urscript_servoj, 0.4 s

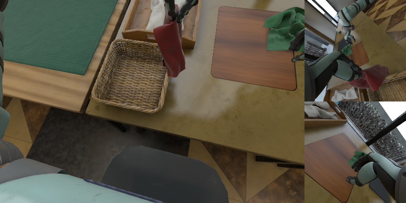R joints 49 70 -23 122 84 -101 83, 536 -271 122, -1 0 -100, 100 -1 -1, 25, tips 13 20 104, 18 58 105, 3 58 105. L joints 96 56 -49 113 124 -93 38, 462 42 251, -3 9 -100, -33 94 9, 0, tips 11 -29 105, 19 -39 104, 3 -41 105. Torso joints 144. Base. Head 14 54. Camera 193 17 475, 33 14 -93, 24 -97 -7
servoj([0.8635, 1.2212, -0.4090, 2.1290, 1.4646, -1.7552, 1.4550]) # right
rq_move(175) # right
set_thumb([0.013, 0.020, 0.104]) # right
set_index([0.018, 0.058, 0.105]) # right
set_middle([0.003, 0.058, 0.105]) # right
servoj([1.6782, 0.9719, -0.8476, 1.9745, 2.1712, -1.6282, 0.6657]) # left
rq_move(255) # left
set_thumb([0.011, -0.029, 0.105]) # left
set_index([0.019, -0.039, 0.104]) # left
set_middle([0.003, -0.041, 0.105]) # left
set_torso([0.144])
set_base([0.000, 0.000, 0.0000])
set_head([0.2490, 0.9507])

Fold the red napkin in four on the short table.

servoj([0.8622, 1.2216, -0.4078, 2.1291, 1.4646, -1.7535, 1.4539]) # right
set_middle([0.004, 0.059, 0.105]) # right
servoj([1.7432, 0.8739, -0.9513, 1.9182, 2.0475, -1.6178, 0.8519]) # left
set_thumb([0.014, -0.046, 0.099]) # left
set_index([0.017, -0.031, 0.101]) # left
set_middle([0.004, -0.036, 0.103]) # left
